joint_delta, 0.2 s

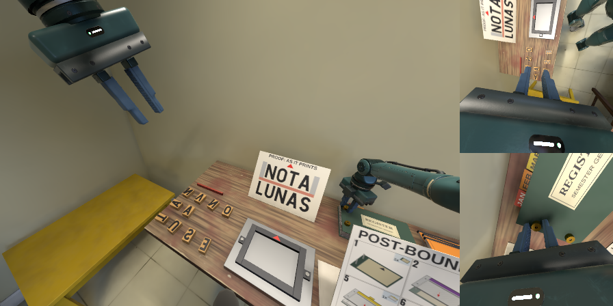R joints 81 49 -111 45 107 -66 -104, 534 -504 53, 0 0 -100, -99 -12 0, 25. L joints 142 46 -100 102 -47 88 -68, 379 133 513, 16 -33 -93, -75 57 -33, 24. Torso joints 443. Base. Camera 119 -2 592, 84 -2 -54, -2 -100 0

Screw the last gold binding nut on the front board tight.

R500500501500499500501475 B500500500
